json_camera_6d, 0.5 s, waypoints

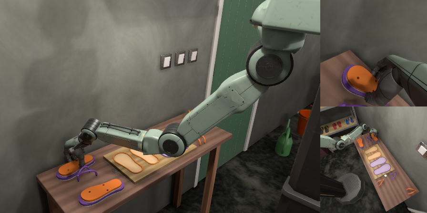R -385 258 1234, -4 88 48, -76 -34 56, 54, tips 19 19 149, 31 93 150, 8 91 150, -13 48 78. Camera 1616, 5 -90 -43
{"arm": {"position": [-0.385, 0.258, 1.234], "rotation": [-0.649, 0.342, -0.680, -0.760, -0.339, 0.555], "gripper": 0.054, "thumb": [0.019, 0.019, 0.149], "index": [0.031, 0.093, 0.150], "middle": [0.008, 0.091, 0.150], "ring": [-0.013, 0.048, 0.078]}}

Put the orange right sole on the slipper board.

{"arm": {"position": [-0.385, 0.248, 1.230], "rotation": [-0.644, 0.346, -0.683, -0.764, -0.333, 0.552], "gripper": 0.036, "thumb": [0.020, 0.030, 0.148], "index": [0.030, 0.085, 0.149], "middle": [0.008, 0.084, 0.149], "ring": [-0.013, 0.049, 0.072]}}
